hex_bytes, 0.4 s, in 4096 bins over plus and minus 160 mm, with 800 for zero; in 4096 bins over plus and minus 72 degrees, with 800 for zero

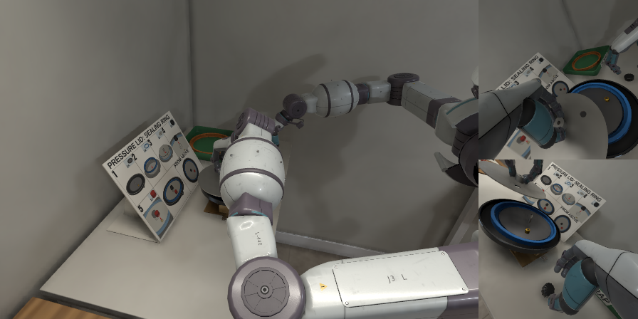R 132 659 1117, 0 100 0, -99 0 -14, 50, tips 22 23 153, 34 93 154, 9 93 155. L -13 553 820, -2 100 2, 69 3 -72, 17, tips 21 -38 153, 33 -77 154, 8 -74 154. Camera 730, 2 52 85, 100 -5 0

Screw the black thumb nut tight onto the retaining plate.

7FF7FF80080080080094A800800800800800800800800800B9A5D48BF80080C8A2FAB800800800800800800800800800
